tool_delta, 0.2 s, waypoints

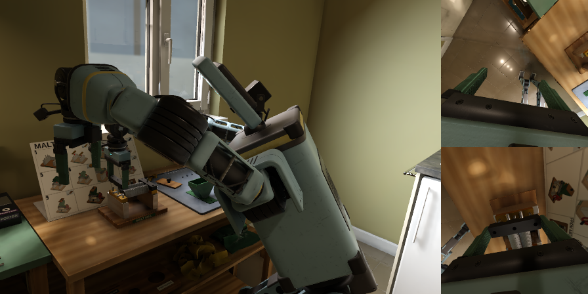R -352 472 1101, 0 100 0, -70 0 71, 100. L -317 289 719, 0 100 0, 23 0 97, 110. Base. Camera 627, 2 28 96, 100 -7 0

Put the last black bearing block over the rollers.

R499501511500500501493 L500500500 B500500500
